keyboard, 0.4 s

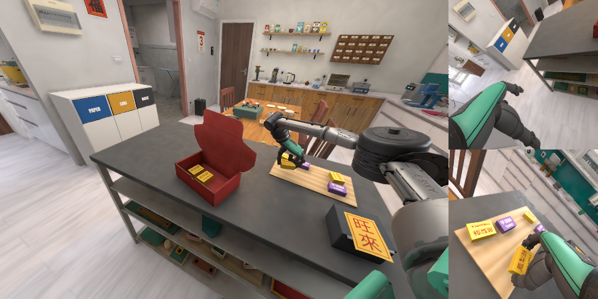R 311 397 544, 0 100 -1, 98 0 -19, 54, tips 15 11 124, 23 80 125, 6 81 125, -10 40 61, -21 40 55. L -466 254 120, 0 100 0, 42 0 -91, 96, tips 15 12 123, 23 -106 124, 6 -106 125, -10 -40 66, -22 -39 60. Base. Head -25 25. Camera 462, 3 53 85, 100 -6 0

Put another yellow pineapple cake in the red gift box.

R> a11 r38 s51 q6 x15 ring 0 0 -1 little -1 0 -2
